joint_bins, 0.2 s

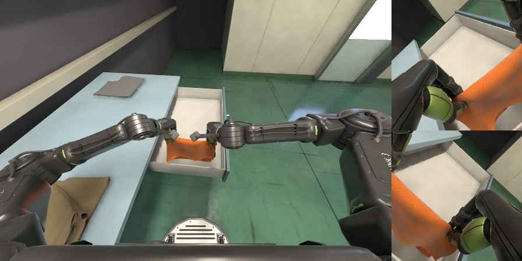R joints 84 36 -100 124 35 -76 94, 451 -60 910, 9 8 -99, 99 10 10, 4, tips 16 30 124, 21 48 125, 3 49 126, -13 47 121, -28 49 109. L joints 56 45 -65 122 38 -72 54, 470 104 909, 7 -9 -99, -94 32 -10, 3, tips 17 -30 124, 21 -48 125, 4 -48 126, -13 -47 122, -28 -49 110. Torso joints 410. Base. Head 0 49. Camera 101 0 1376, 66 0 -75, 0 -100 0

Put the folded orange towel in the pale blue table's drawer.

119 127 122 120 122 138 128 0 128 128 128 128 128 128 128 128 128 128 128 128 128 128 128 120 127 124 119 125 136 126 0 128 128 128 128 128 128 128 128 128 128 128 128 128 128 128 128 128 128 128 128 128
